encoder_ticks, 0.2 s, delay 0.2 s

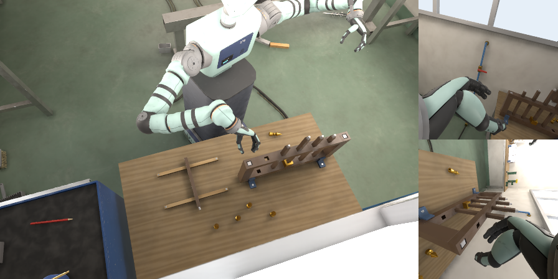R joints 46 77 -19 127 88 -75 -2, 501 -256 293, 61 -29 -73, 39 92 -4, 30, tips 12 18 104, 18 60 106, 4 60 105. L joints -3 71 46 114 129 -78 74, 408 387 384, 22 -84 -50, -97 -26 0, 56, tips 13 -5 104, 18 -74 106, 4 -74 105. Torso joints 249. Base. Camera 710 -614 1224, -33 26 -91, 60 80 1
2575,2928,1827,3493,3045,1191,2026,30,12,18,104,18,60,106,4,60,105,2012,2857,2567,3343,3517,1166,2889,56,13,-5,104,18,-74,106,4,-74,105,249,0,0,2048

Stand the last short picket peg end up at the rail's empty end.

2274,2980,1999,3408,3121,1400,1709,30,12,17,104,18,60,105,4,60,105,2013,2859,2568,3342,3518,1165,2891,56,13,-5,104,18,-74,106,4,-74,105,248,0,0,2048
